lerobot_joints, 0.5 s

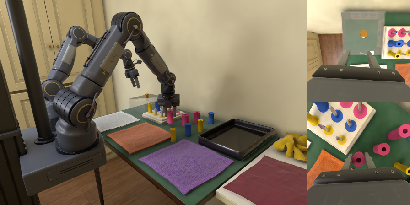R joints -16 42 -17 96 7 29 -45, 554 -136 69, 26 22 -94, 65 -76 0, 36. L joints -6 34 -9 79 -16 52 -1, 595 256 178, 26 -2 -97, -9 -100 0, 53. Torso joints 493. Base. Camera -96 -868 412, 57 77 -27, 79 -61 -7
{"right_j1.pos": -16.0, "right_j2.pos": 42.2, "right_j3.pos": -17.3, "right_j4.pos": 95.9, "right_j5.pos": 7.4, "right_j6.pos": 28.8, "right_j7.pos": -44.5, "right_grip.pos": 33, "left_j1.pos": -5.5, "left_j2.pos": 33.7, "left_j3.pos": -9.4, "left_j4.pos": 79.2, "left_j5.pos": -15.7, "left_j6.pos": 52.2, "left_j7.pos": -1.4, "left_grip.pos": 48, "t1.pos": 493.4, "forward.pos": 0.0, "left.pos": 0.0, "turn_left.pos": 0.0}

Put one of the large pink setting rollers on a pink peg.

{"right_j1.pos": -21.9, "right_j2.pos": 37.1, "right_j3.pos": -19.8, "right_j4.pos": 90.7, "right_j5.pos": 4.9, "right_j6.pos": 39.8, "right_j7.pos": -38.9, "right_grip.pos": 30, "left_j1.pos": -5.5, "left_j2.pos": 33.8, "left_j3.pos": -9.3, "left_j4.pos": 79.1, "left_j5.pos": -15.7, "left_j6.pos": 52.3, "left_j7.pos": -1.4, "left_grip.pos": 48, "t1.pos": 493.3, "forward.pos": -0.1, "left.pos": -0.1, "turn_left.pos": 0.0}
